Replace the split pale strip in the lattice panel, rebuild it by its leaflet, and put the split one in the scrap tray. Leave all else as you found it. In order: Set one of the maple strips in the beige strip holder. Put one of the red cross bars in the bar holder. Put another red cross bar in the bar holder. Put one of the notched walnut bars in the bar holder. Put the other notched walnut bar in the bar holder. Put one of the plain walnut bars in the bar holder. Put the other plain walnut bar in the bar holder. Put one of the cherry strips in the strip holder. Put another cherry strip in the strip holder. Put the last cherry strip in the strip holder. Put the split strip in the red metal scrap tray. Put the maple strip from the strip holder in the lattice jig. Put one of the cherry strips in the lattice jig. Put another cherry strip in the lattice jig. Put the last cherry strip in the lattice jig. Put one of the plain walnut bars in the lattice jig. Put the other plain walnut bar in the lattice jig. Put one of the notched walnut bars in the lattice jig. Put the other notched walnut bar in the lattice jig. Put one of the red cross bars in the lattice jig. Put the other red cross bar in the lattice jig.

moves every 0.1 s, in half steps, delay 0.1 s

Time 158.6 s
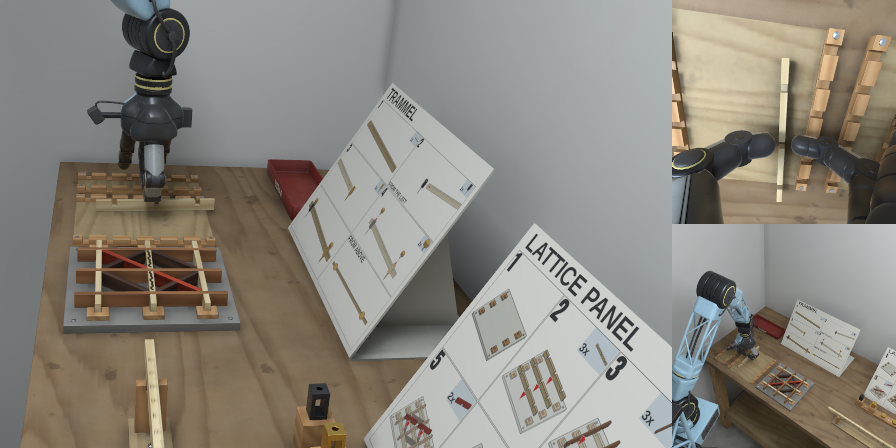C522 R434636600499600500469500595016t500479658i530623658m500518660r470623658e383472558

hold
hold
hold
Rt500502500i500501499m500498500r500501499
Rt500505500m500495500
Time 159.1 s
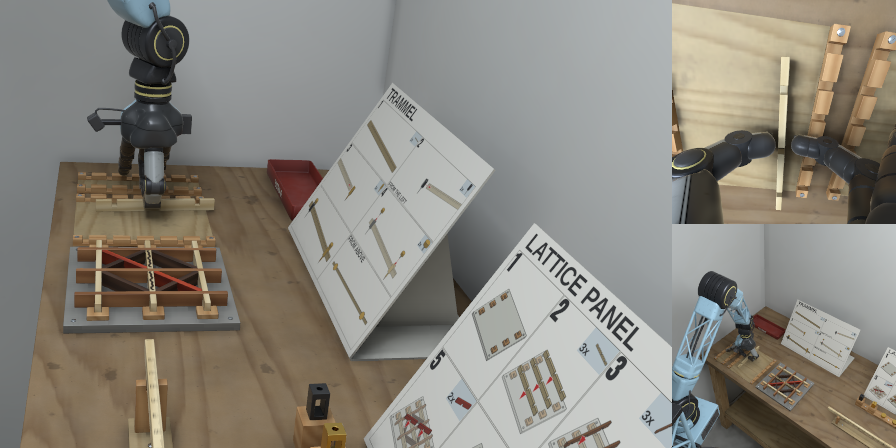C522 R434637600499600500469500595016t500479658i530623658m500518660r470623658e384472559

hold
Rt500504500m500495500
Rt500504500i500502498m500495500r500502498
Rm500495500
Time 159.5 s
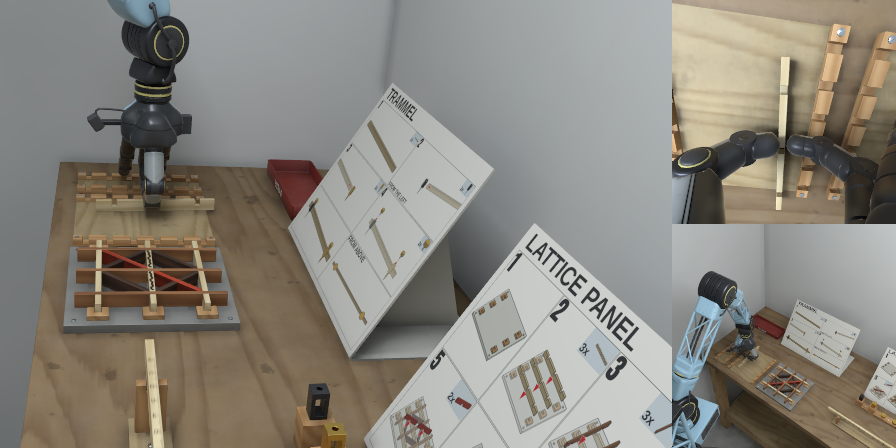C522 R434637600499600500469500595006t500483658i530623659m500513660r470623659e384472559

Rt500504500m500495500
Rt500499500m500499500
Rt500502498i500501499m500495497r500501499
Ri500499501r500499501
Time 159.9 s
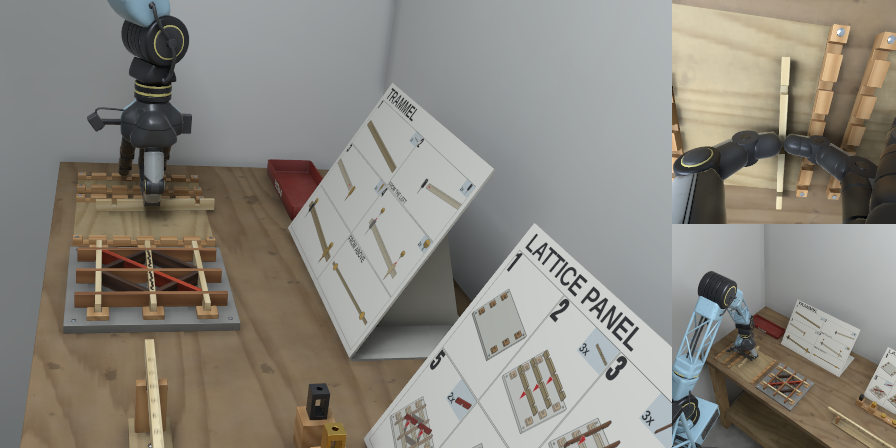C522 R434637600499600500469500595001t500485658i530622660m500509660r470622660e384472558

Rt500504498i500498501m500495497r500498501
Ri500498501r500498501
R500498500i500499501r500499501
R500490500i500495504r500495504
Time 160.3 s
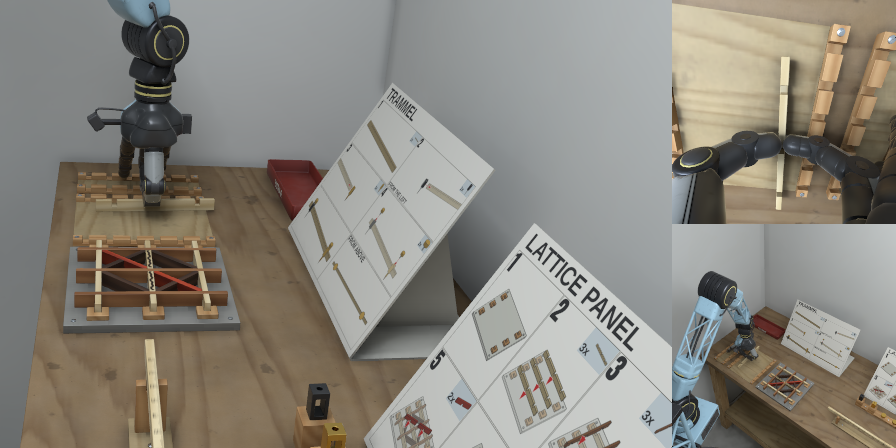C522 R434637600499600500469500595001t500485658i530619661m500509660r470619661e384472558

R500478500i500493505m500494497r500493505
R500472500t500505498i500496503m500493497r500496503
R500470500t500505497i500496503m500492496r500496503
R500470500t500506497i500494504r500494504
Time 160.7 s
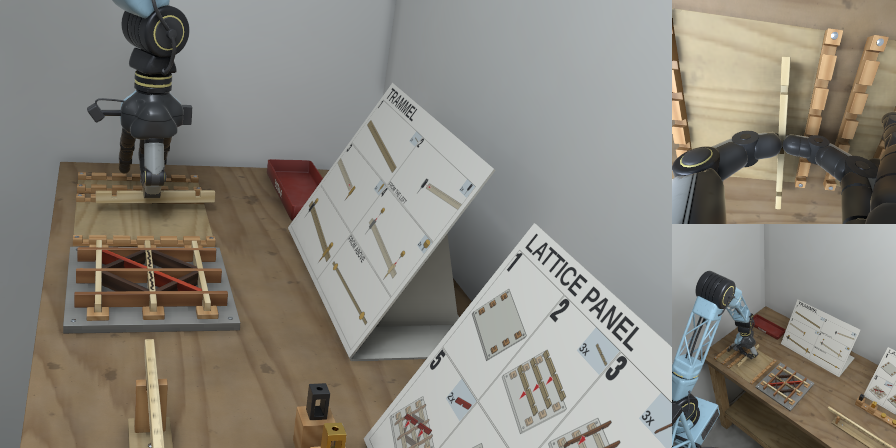C522 R434632600500600500469500595001t500485658i530614666m500509660r470614666e380470557

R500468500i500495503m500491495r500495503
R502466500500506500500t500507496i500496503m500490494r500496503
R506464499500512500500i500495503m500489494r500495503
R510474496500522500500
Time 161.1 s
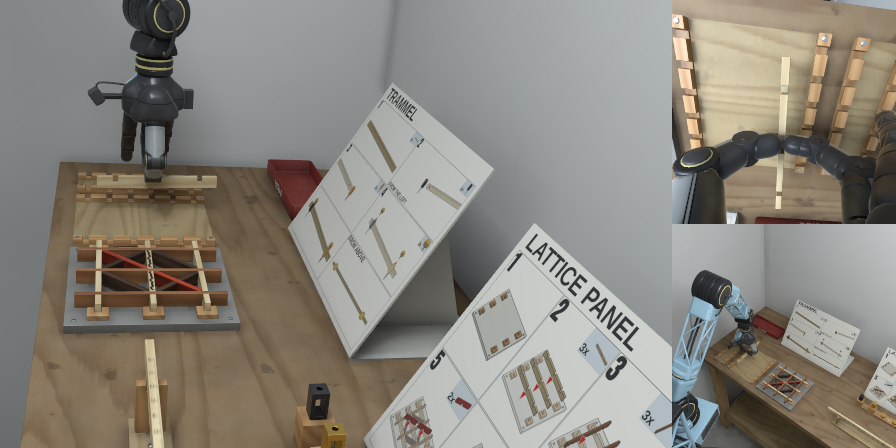C522 R435625600500600500472500596001t500485658i530609669m500509660r470609669e377467555

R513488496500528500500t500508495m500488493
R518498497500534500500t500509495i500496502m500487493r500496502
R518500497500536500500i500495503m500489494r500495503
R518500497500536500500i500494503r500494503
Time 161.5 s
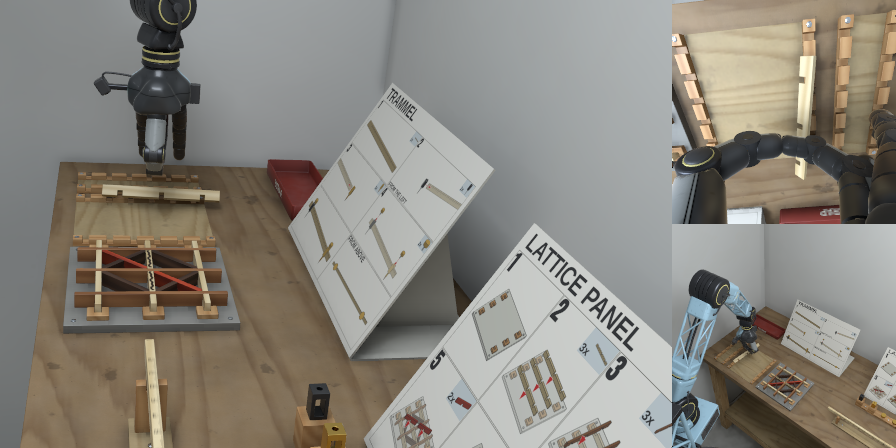C522 R438623599500600500494500600000t500488657i530603673m500506658r470603673e375466556

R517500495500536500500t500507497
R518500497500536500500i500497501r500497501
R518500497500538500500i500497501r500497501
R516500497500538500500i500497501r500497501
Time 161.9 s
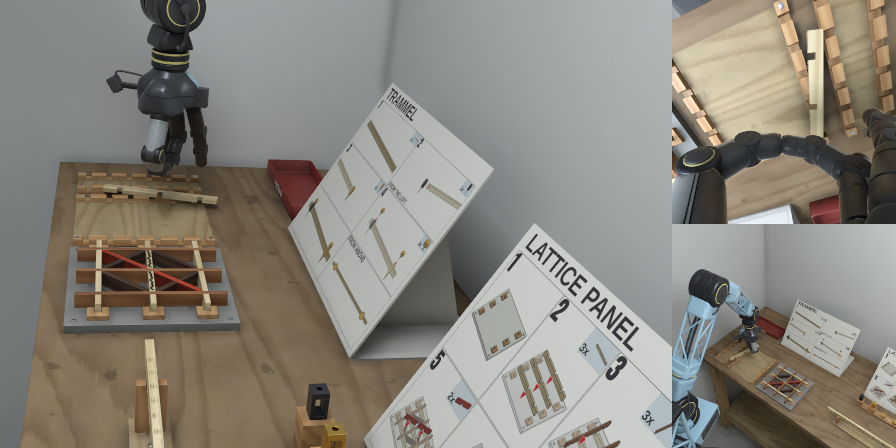C522 R441623598500600500521500598000t500488657i530597675m500505659r470597675e376467558

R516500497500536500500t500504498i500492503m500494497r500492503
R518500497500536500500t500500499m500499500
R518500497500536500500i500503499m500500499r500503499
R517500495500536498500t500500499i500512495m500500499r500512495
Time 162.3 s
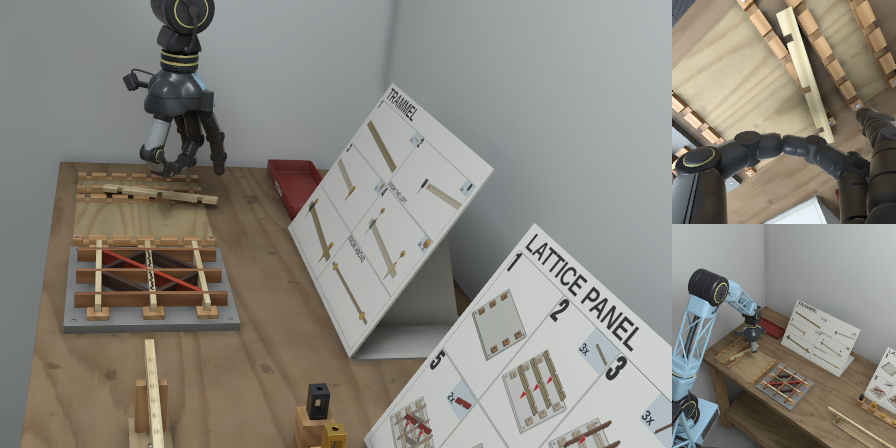C522 R445623598499600501548500588000t500487657i530590678m500506659r470590678e376468561

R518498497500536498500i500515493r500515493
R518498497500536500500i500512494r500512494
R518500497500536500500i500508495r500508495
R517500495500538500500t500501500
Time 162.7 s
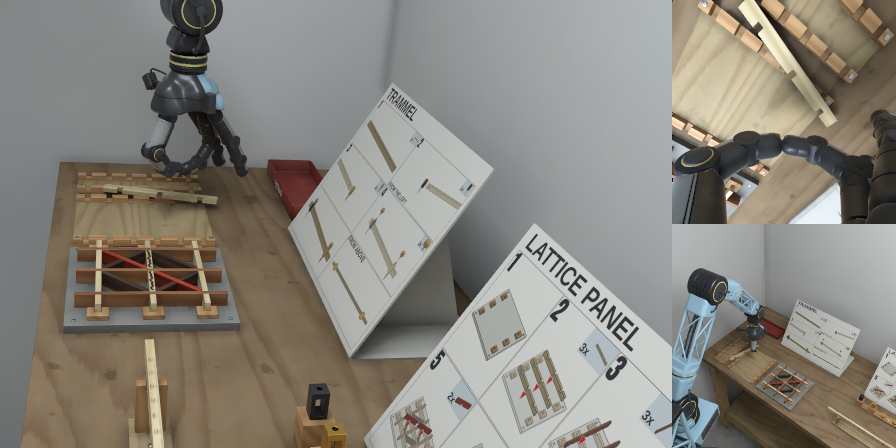C522 R449623597500600500570500572000t500487657i530606671m500507659r470606671e377469564

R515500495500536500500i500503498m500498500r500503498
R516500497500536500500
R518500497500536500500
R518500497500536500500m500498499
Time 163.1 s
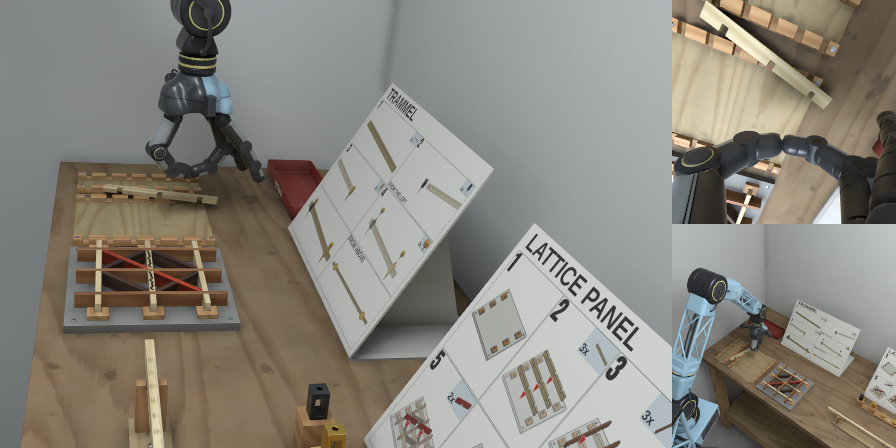C522 R453623596500600501588500547000t500486657i530610668m500507660r470610668e378470567

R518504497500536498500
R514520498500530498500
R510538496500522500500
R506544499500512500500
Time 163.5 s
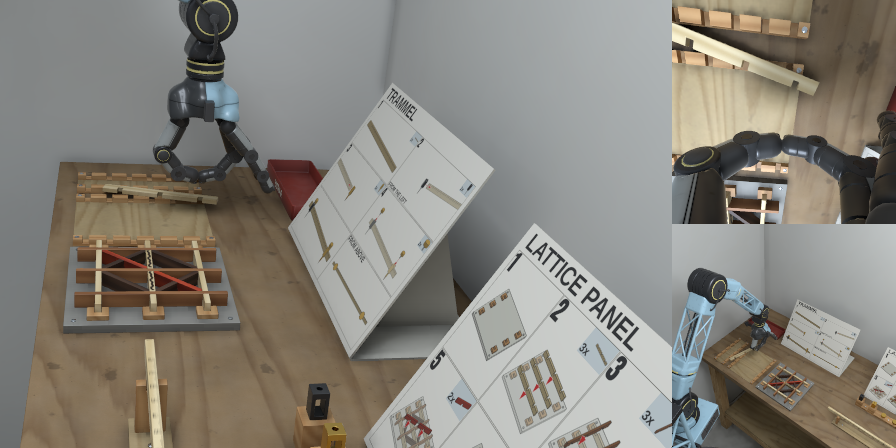C522 R456627595500600500597500526000t500486657i530610668m500507659r470610668e381473570

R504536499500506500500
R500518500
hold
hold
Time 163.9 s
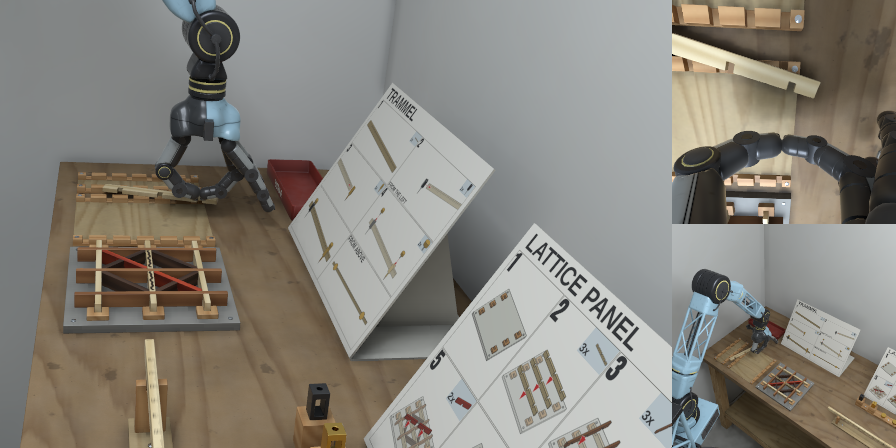C522 R457632595500600500597500523000t500486657i530610668m500507659r470610668e384476572

Rt500502499
hold
R500494500t500501500i500502499m500500499r500502499
R500480500t500495500i500507495m500507500r500507495
R496466501500496500500t500489502i500512491m500514501r500512491
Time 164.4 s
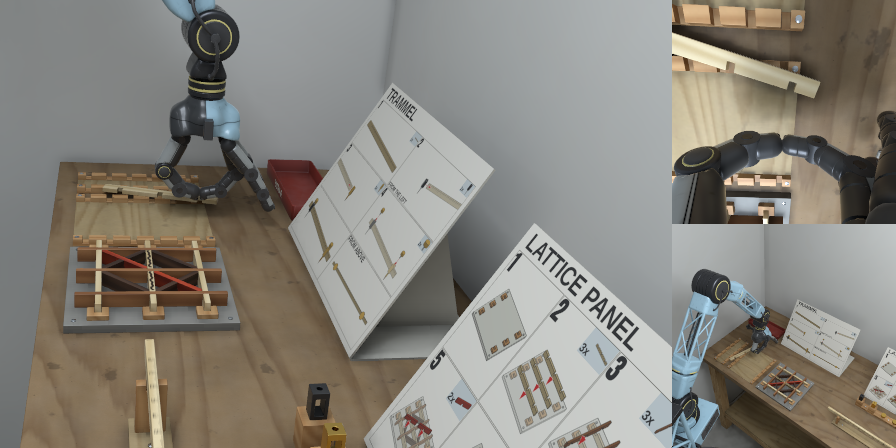C522 R457631595500600500597500523000t500487657i530611668m500507659r470611668e383475572

R492460503500488500500t500488500i500512490m500516501r500512490
R487468508500478500500m500511501
R482484515500470500500m500505500
R479496518500466500500t500498500
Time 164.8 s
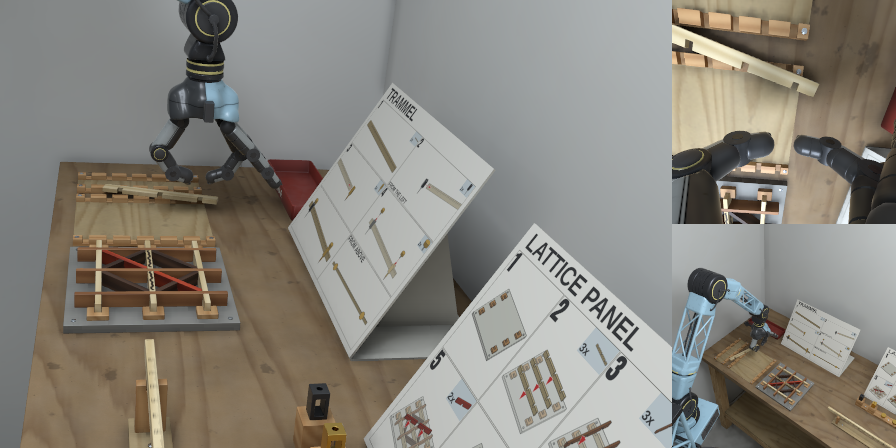C522 R454624597500600501594499534024t500475658i530624658m500523660r470624658e378471569

R479500518500464502500
R476498516500462502500
R476500516500462500500
R476500516500462500500
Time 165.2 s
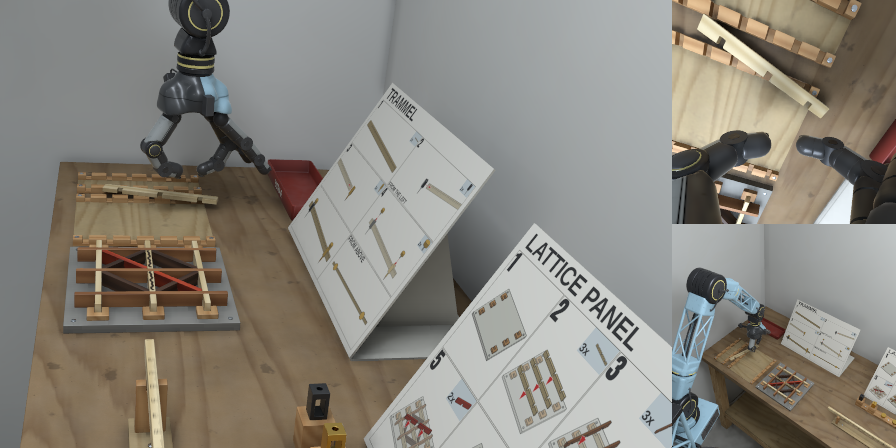C522 R450623600500600501583500556026t500474658i530624657m500523660r470624657e378470568

R476500516500462502500
R476500516500462502500
R477500518500462500500
R477500518500462500500
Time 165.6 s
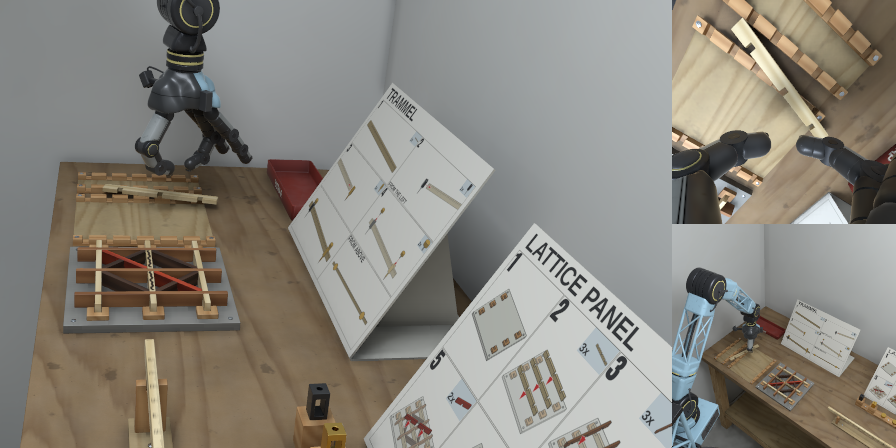C522 R445623604499600500561500580026t500474658i530625657m500523660r470625657e376469566

R479500518500462500500
R478500516500464502500
R476500516500464502500
R476500516500462500500
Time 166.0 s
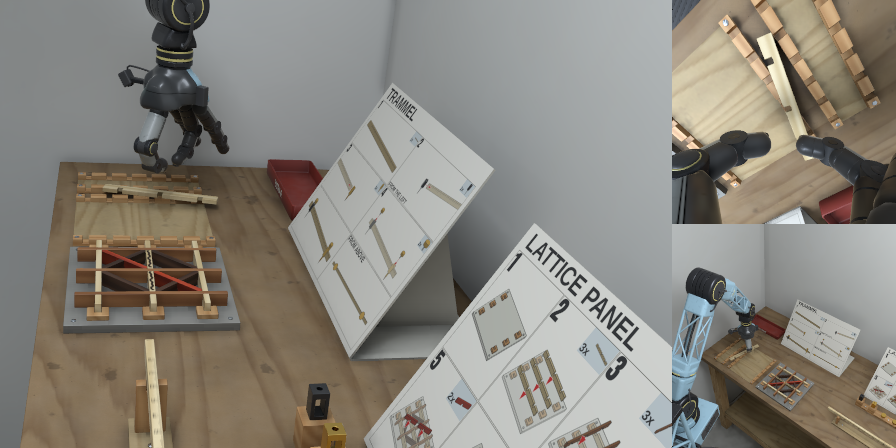C522 R440623607499600500539500592026t500474658i530625657m500523660r470625657e376468565

R476498516500462500500
R479506518500466502500
R484520513500470502500
R488532510500480500500
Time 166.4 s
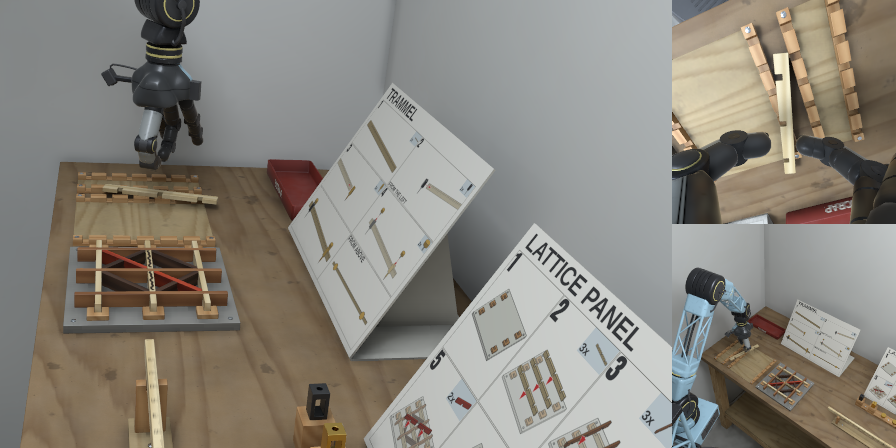C522 R435624611498600500509500600026t500474658i530625657m500523660r470625657e376469565

R493536505500490500500
R496528501
R500514498
hold
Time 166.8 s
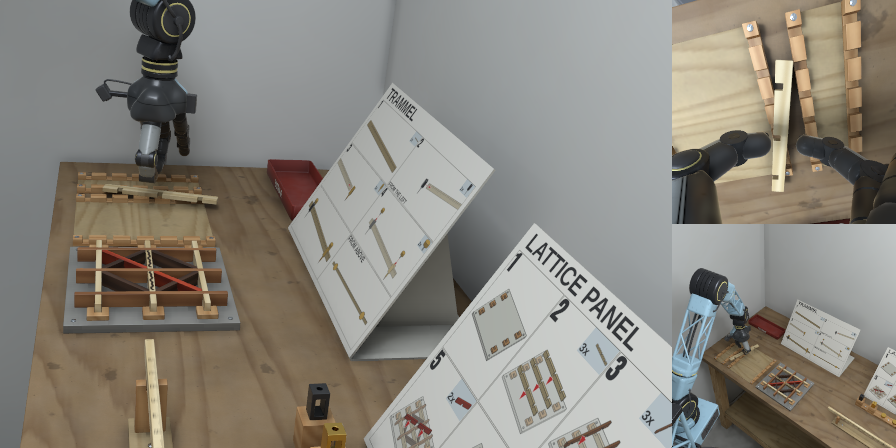C522 R434631612498600499502501600026t500474658i530625657m500523660r470625657e379471566

hold
hold
R502514498502500500500
R502526498
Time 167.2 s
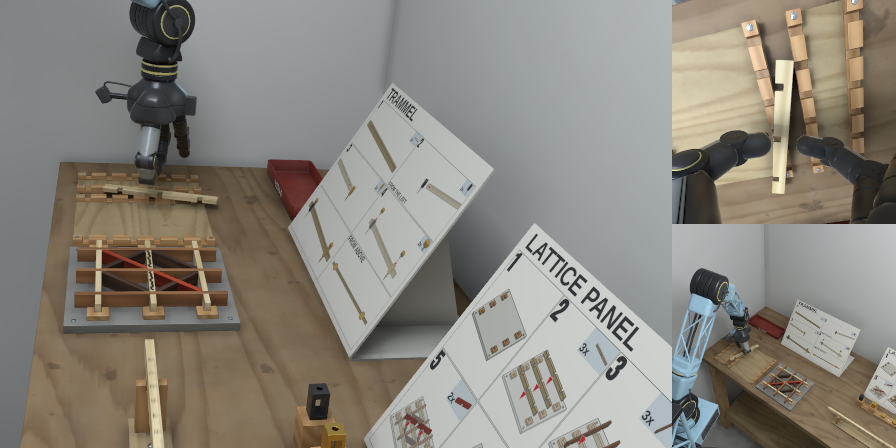C522 R434631612498600500502500600026t500474658i530625657m500523660r470625657e380472566

R502534498502500500500
R500530500502500498500
R500518500
hold
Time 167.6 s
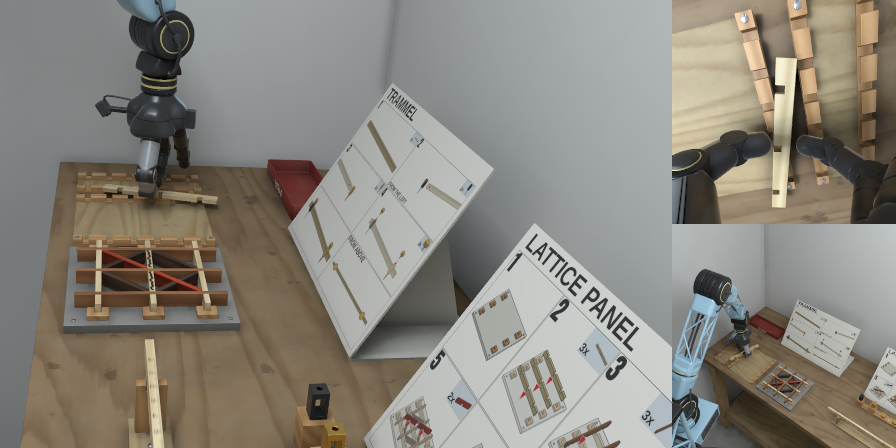C522 R434637612499600501502499600026t500474658i530625657m500523660r470625657e383474567

hold
hold
Rt500505500m500496500
Rt500506500m500495500
Rm500495500
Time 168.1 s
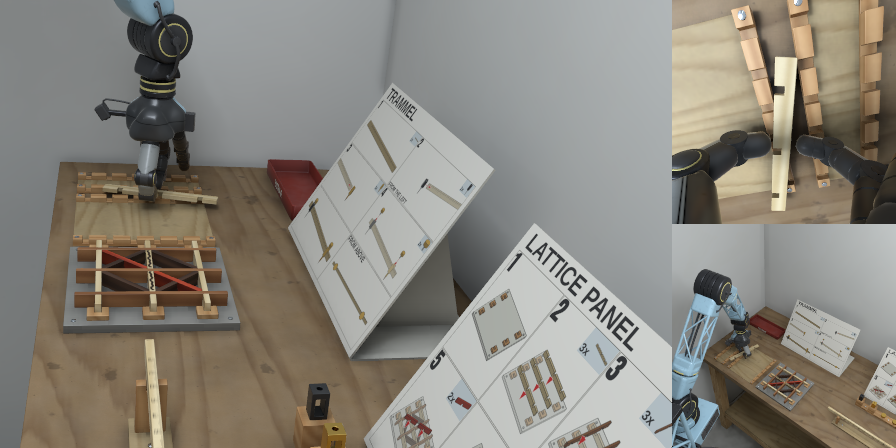C522 R434638612499600501502499600022t500476658i530625657m500522660r470625657e384474568

Rt500504500m500495500
Rt500503500m500495500
Rt500498500m500498500
Rt500500499i500498502m500496498r500498502
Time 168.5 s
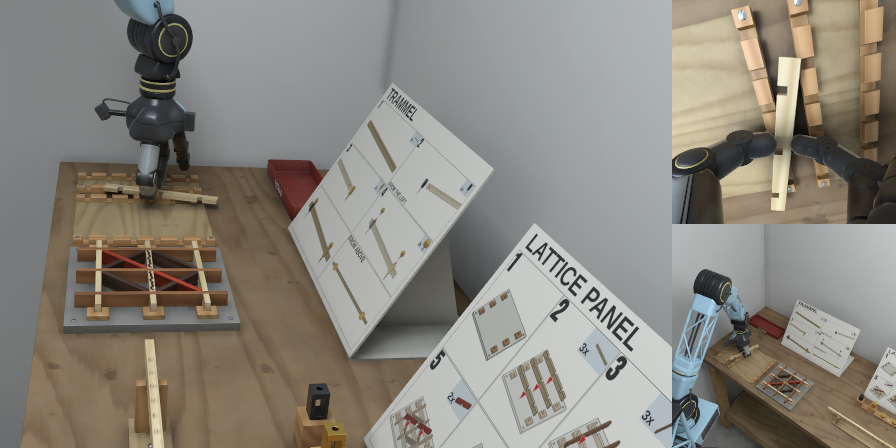C522 R434638612499600501502499600015t500479658i530625657m500517661r470625657e383474568

Rt500501498i500495505m500496497r500495505
Rt500504498i500494505m500495497r500494505
Ri500493506m500496499r500493506
R500500500i500496503m500496499r500496503
Ri500495504r500495504
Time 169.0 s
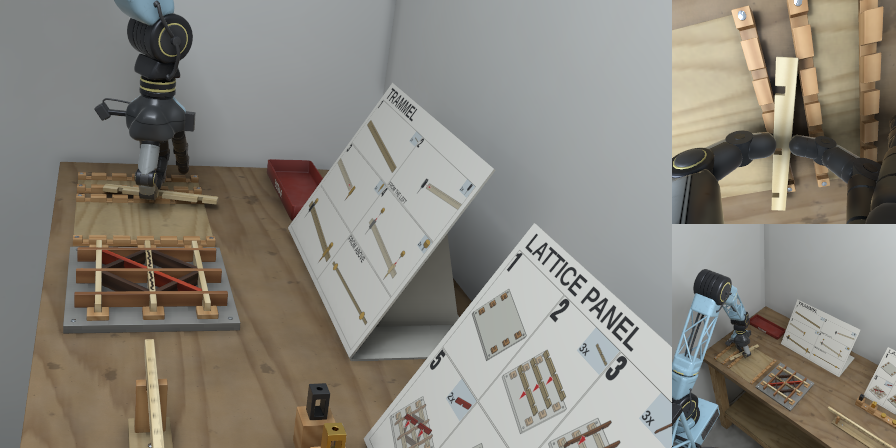C522 R434638612499600501502499600013t500480657i530619662m500516659r470619662e383474568

R500496500t500504498i500495503m500494497r500495504
R500488500t500505498i500494504m500493497r500494504
R500482500i500494504m500492497
R500480500t500506497i500492505m500491496r500496502
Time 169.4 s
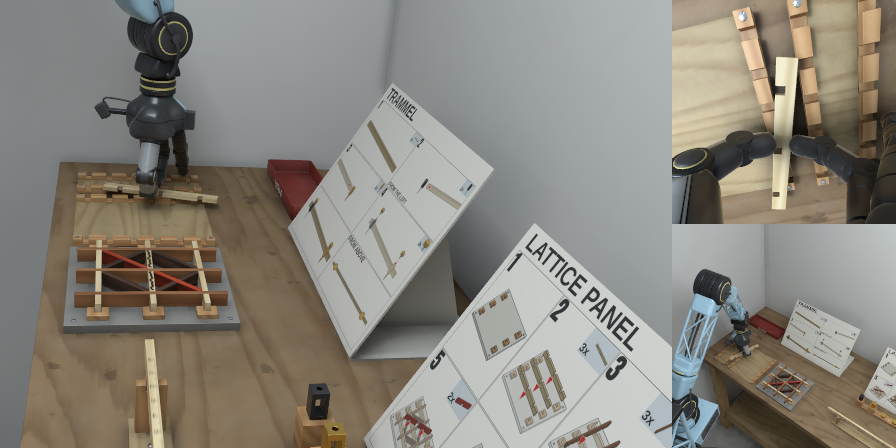C522 R434637612499600501502499600012t500480658i530612667m500516660r470613667e383474567

R500478500t500507497i500492505m500490495r500494504
R500478500i500493504m500489495r500492505
R500478500t500508496i500494503m500488494r500492505
R500480500i500494503
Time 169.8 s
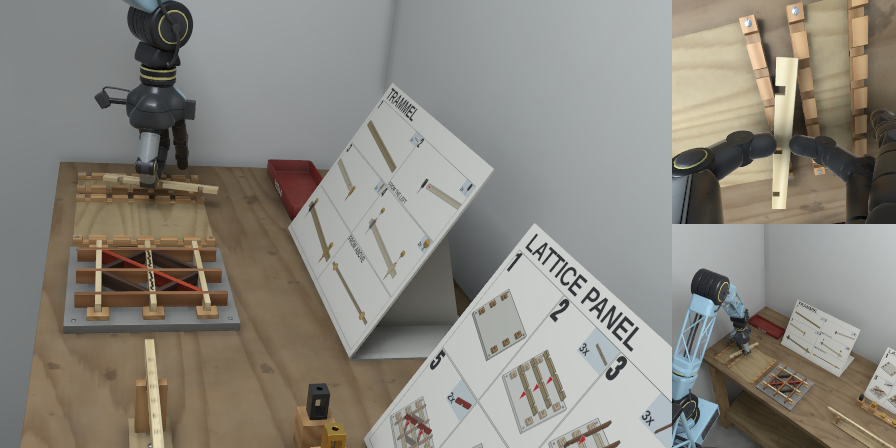C522 R434632612500600501502499600012t500480658i530604672m500516660r470606671e380471566

R500484500i500494503r500496502
hold
Ri500496502r500497501
Rr500497501
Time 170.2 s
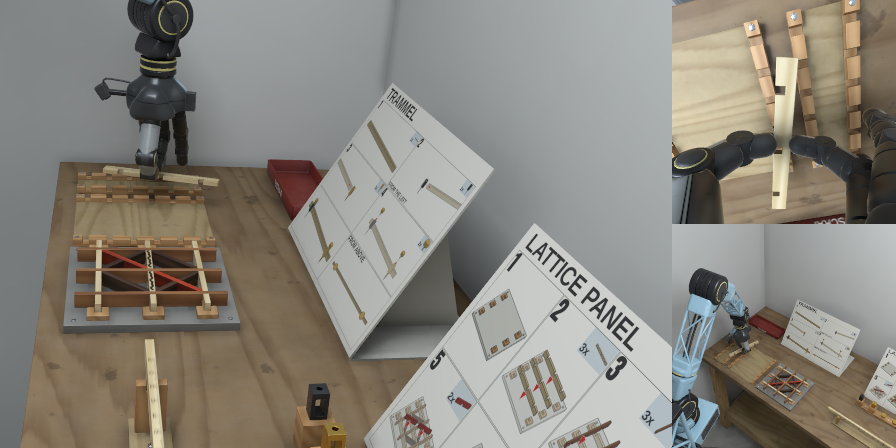C522 R434629612500600501502499600012t500480658i530597675m500516660r470600674e378470565

hold
R500492500r500497501
R500478500
R502470498500506500500
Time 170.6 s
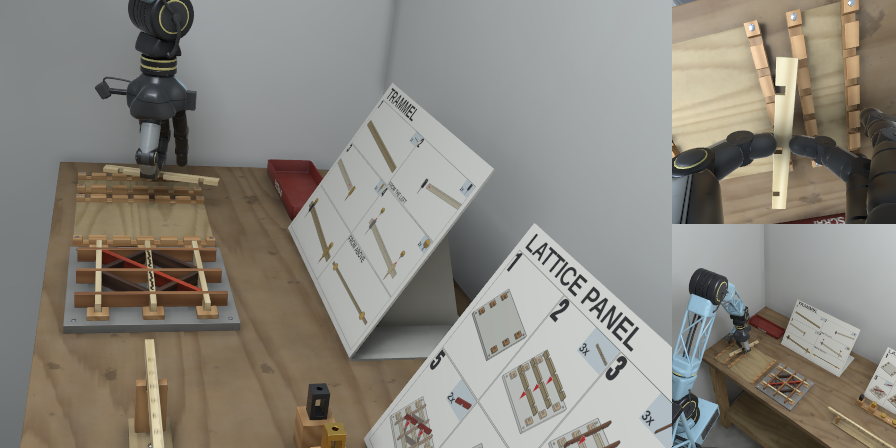C522 R434628612499600501502499600012t500480658i530595676m500516660r470596676e378470565

R507472493500514500500
R514482489500522500500
R518492485498530500500
R517498483498536500500
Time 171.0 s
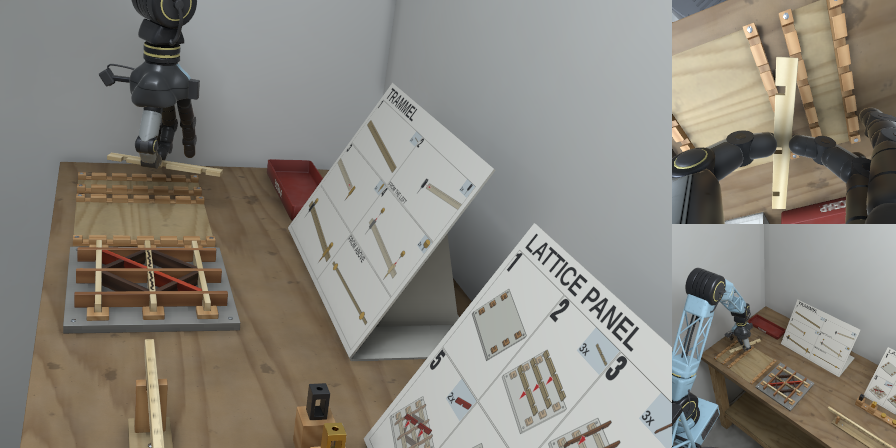C522 R436623610500600501518499598012t500480658i530595676m500516660r470595676e375467564

R519500482498538500500
R521500482500538500500
R522500484500538500500
R521500482498538500500
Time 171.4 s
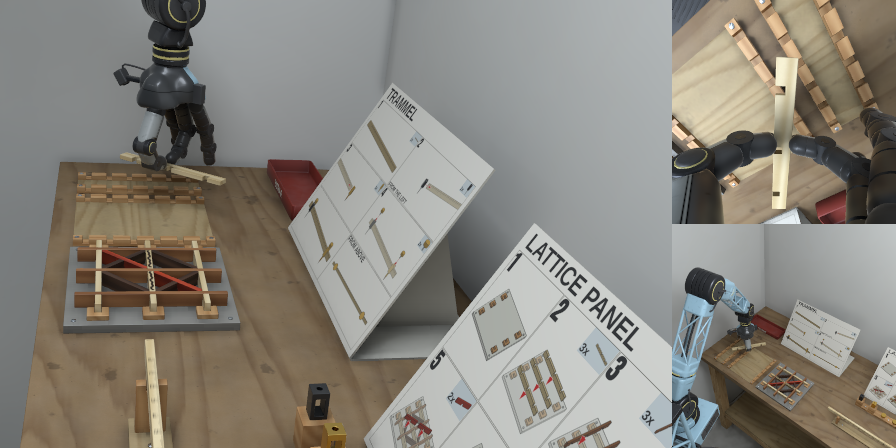C522 R440623607500600501542500591012t500480658i530595676m500516660r470595676e375468565

R519500482498538500500
R519500482500538500500
R521498482500538500500
R521498482498538500500
